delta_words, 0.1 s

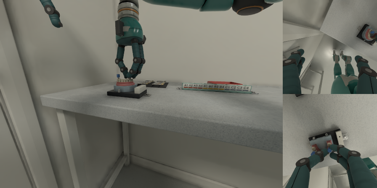R -39 10 313, -1 100 0, 84 1 -54, 3, tips 0 -12 145, 12 8 147, -12 6 145. L -267 -111 239, 0 100 0, 99 0 10, 126, tips 0 75 145, 12 -74 147, -12 -74 147. Base. Camera 81, 0 24 97, 100 0 0

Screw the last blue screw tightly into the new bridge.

R left 2 away 2 cw 28 close 3t500508497i500494497m500496499 L right 0 B500500500
